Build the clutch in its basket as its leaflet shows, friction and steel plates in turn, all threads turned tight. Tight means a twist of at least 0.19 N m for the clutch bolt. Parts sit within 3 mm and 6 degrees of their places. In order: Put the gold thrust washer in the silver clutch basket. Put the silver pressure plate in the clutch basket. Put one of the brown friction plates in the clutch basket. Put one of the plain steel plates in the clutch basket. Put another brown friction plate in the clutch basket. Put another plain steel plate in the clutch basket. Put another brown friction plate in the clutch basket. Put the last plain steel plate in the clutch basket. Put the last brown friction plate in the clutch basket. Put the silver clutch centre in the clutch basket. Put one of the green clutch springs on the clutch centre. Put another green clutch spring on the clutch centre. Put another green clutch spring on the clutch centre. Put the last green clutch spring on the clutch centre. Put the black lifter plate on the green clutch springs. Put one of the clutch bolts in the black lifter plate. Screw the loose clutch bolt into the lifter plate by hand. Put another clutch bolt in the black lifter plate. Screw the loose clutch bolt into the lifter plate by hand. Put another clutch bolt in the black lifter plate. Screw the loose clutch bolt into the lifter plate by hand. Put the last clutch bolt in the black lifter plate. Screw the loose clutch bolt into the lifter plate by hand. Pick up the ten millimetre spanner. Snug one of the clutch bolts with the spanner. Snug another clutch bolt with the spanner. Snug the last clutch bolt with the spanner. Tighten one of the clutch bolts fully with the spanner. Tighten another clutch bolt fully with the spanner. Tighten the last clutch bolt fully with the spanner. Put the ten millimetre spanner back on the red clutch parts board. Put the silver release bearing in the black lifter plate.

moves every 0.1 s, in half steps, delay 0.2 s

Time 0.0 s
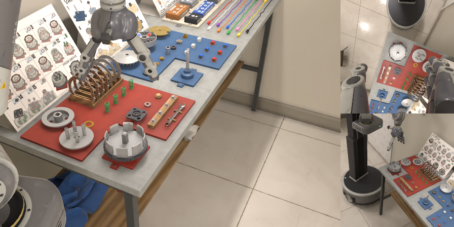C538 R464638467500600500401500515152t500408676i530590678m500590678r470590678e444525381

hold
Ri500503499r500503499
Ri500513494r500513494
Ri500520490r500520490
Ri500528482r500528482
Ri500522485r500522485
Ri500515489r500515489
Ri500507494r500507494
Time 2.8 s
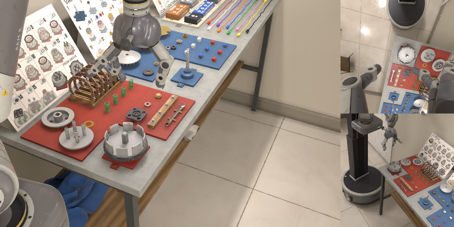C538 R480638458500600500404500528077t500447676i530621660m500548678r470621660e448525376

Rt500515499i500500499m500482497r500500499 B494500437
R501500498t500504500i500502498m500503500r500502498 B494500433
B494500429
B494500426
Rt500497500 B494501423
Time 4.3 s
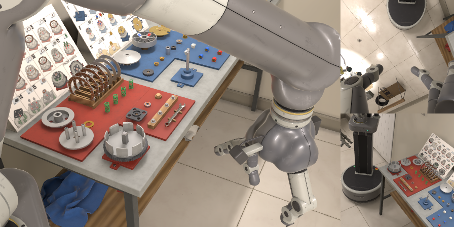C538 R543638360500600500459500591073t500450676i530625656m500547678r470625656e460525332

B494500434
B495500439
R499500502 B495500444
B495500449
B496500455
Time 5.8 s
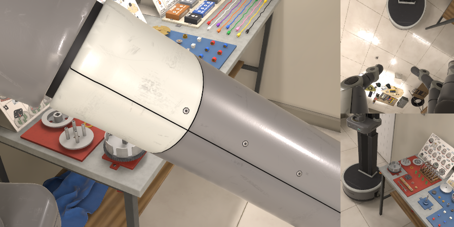C538 R539637300500600500502500600073t500450676i530625656m500547678r470625656e450525308

B537500498
B544500497
B551500496
B556500496
B561500495
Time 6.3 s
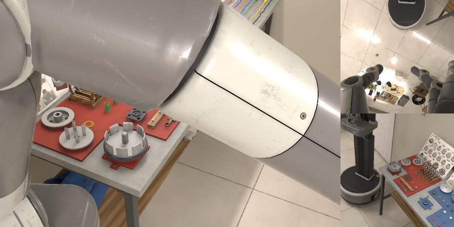C538 R559637298500600500503500600073t500450676i530625656m500547678r470625656e468525307

B564500494
B566500494
B568500494
B569500494
B568500494
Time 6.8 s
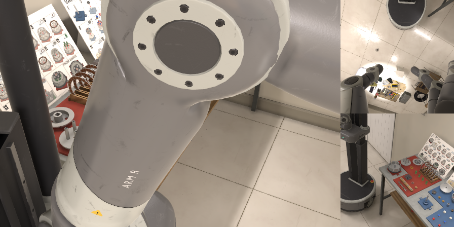C538 R593637294500600500504500600073t500450676i530625656m500547678r470625656e502525305

B566500494
B563500495
B559500495
B553500495
B547500496
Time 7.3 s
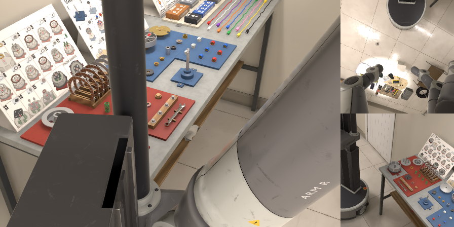C538 R630638290500600500506500600073t500450676i530625656m500547678r470625656e539525303

B541500497
B534500497
B526500497
B518500498
B510500500
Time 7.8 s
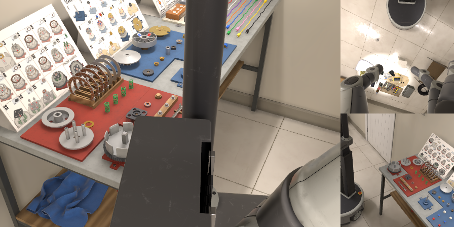C538 R653638286500600500508500600073t500450676i530625656m500547678r470625656e563525300

B503500502
B501500506
B504500511
B507500516
B509500520
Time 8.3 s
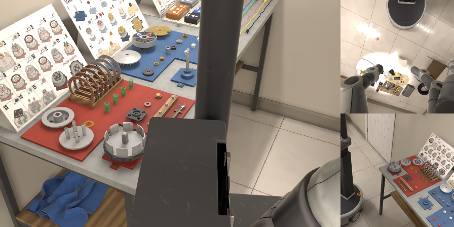C538 R656637287500600500507500600073t500450676i530625656m500547678r470625656e569525300

B510500524
B512500529
B515500533
B517500538
R502500501 B519501543
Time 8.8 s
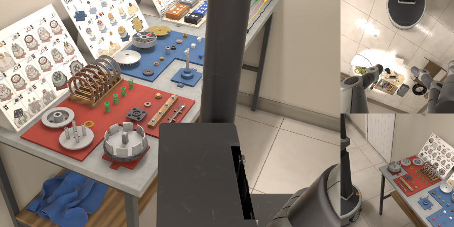C538 R665637299500600500498500600073t500450676i530625656m500547678r470625656e576525303

R499500502 B521501547
R500500503 B523501550
B525501554
B526501558
R499500502 B528501561
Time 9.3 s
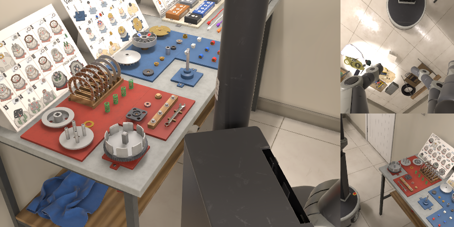C538 R679637325500600500480500598073t500450676i530625656m500547678r470625656e589525312

B529502565
B530502568
B532502570
B533502572
B534502575
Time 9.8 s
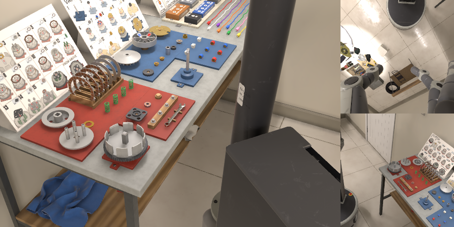C538 R690637364500600500456500590073t500450676i530625656m500547678r470625656e606525329

R499500502 B535503578
B536503580
B537503579
B537503581
B537503583
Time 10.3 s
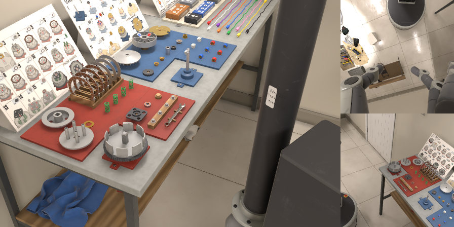C538 R690638412500600500432500573073t500450676i530625656m500547678r470625656e620525354

B538503583
B538503583
B538503583
B538503584
B538503583
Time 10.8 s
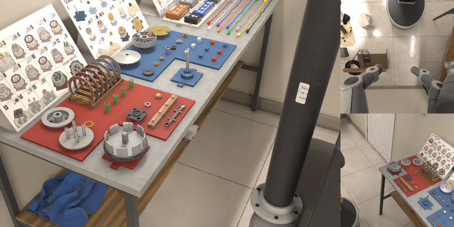C538 R674638463500600500412500547073t500450676i530625656m500547678r470625656e626525384

B537503582
B537503582
B536503580
B536503578
B535503576
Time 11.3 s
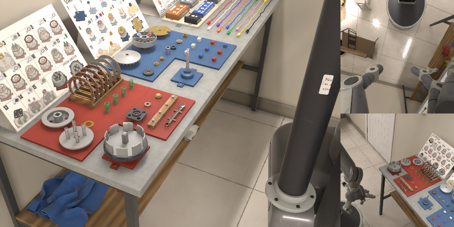C538 R642638504500600500401500516073t500450676i530625656m500547678r470625656e622525415

B533503574
B532503571
B532503568
B531503565
B528503562
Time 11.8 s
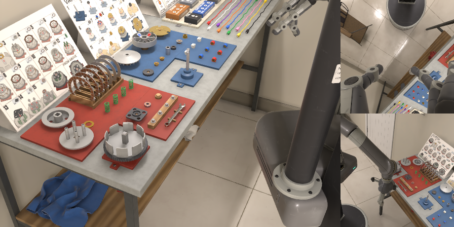C538 R603638532500600500401500487073t500450676i530625656m500547678r470625656e610525441

B527502558
B526502554
R502500501 B524502552
B522502548
B520502543
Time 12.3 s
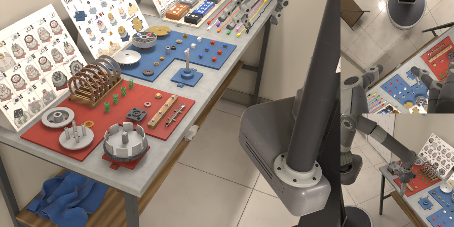C538 R567638545500600500407500464073t500450676i530625656m500547678r470625656e594525459

B518502539
B516502535
B514502530
B512501525
R503500500 B510501521
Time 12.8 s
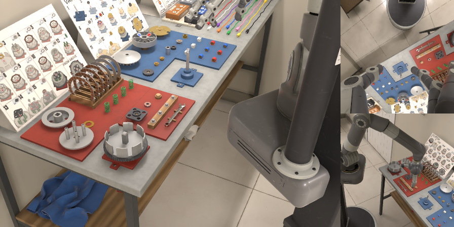C538 R541638549500600500414500449073t500450676i530625656m500547678r470625656e581525469

B508501518
B506501514
B503501509
R503498500
R503498500
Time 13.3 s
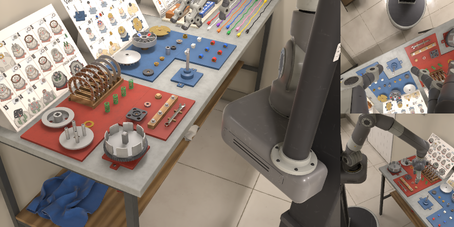C538 R530638550500600500417500444073t500450676i530625656m500547678r470625656e575525473

hold
hold
hold
hold
hold
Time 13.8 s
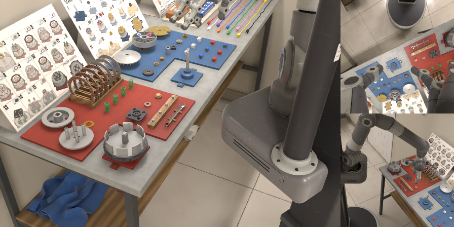C538 R530637550500600500418500443073t500450676i530625656m500547678r470625656e574525473

R500486500t500501500 B500500500
R497474498
R480476491499500502500
R461486482498500503500
R435510474497500505500
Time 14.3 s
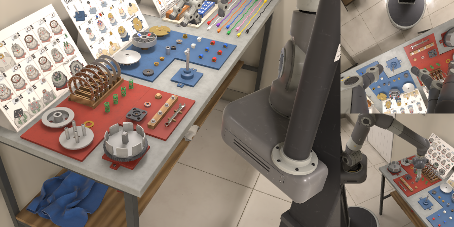C538 R529634549500600500418500443073t500451676i530625656m500547678r470625656e574524472

R418534464495500507500
R411544459495500507500
R411544459495500507500
R411544459497498508500
R411544459496498509500
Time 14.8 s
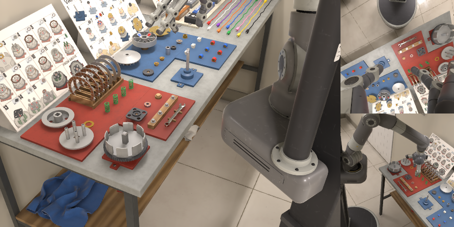C538 R509640540495600496418494443072t500451676i530625656m500547678r470625656e570526475

R411542459494500508500
R410542461496500509500t500499500
R410544461496500509500
R411544459496500509500
R411544459497500508500
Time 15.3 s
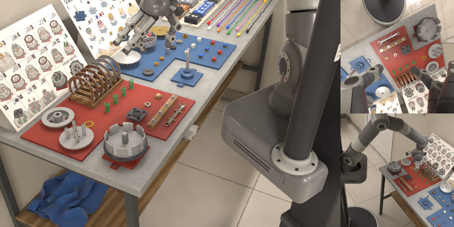C538 R484653528489599491419486444073t500451676i530625656m500547678r470625656e561531485

R411544459497500508500
R412542462496500509500
R412542462496498509500
R412542462496498509500
R410544461496500509500
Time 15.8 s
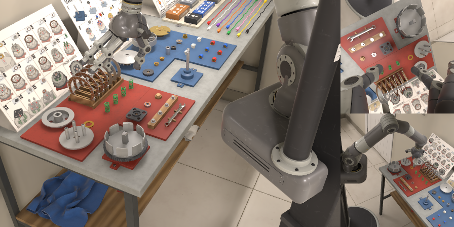C538 R459665516483598487420478444073t500450676i530625656m500547678r470625656e548541494

R410544461496500509500
R410544461497500510500
R413544463497500510500
R419544465497500508500
R438550473498500506500
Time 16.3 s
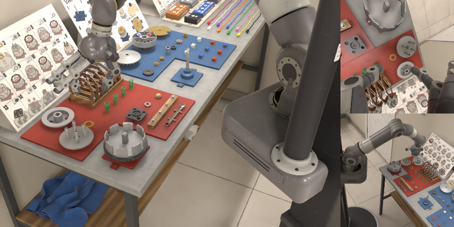C538 R434677504476595482422470445073t500450676i530625656m500547678r470625656e531553498

R456556483498500506500
R476558493
R491558499
R497550500
R499534502
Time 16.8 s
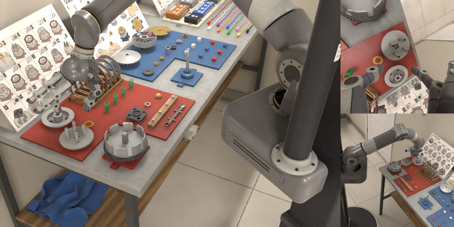C538 R421692498473594480423466446073t500450676i530625656m500547678r470625656e518567500

R500516503
hold
hold
hold
R500500500
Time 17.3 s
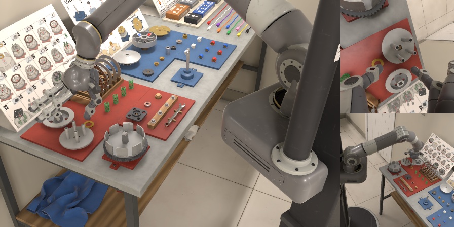C538 R420699498472594480423466446073t500450676i530625656m500547678r470625656e516572501

R500502500
R500510500
R500520500
R499524502
R499522502
R495516497
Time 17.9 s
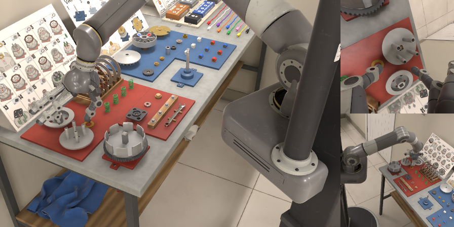C538 R420702498472594480423466446073t500450676i530625656m500547678r470625656e515574502

R487508494
R478502489
R472500488
R470500486
R470500486
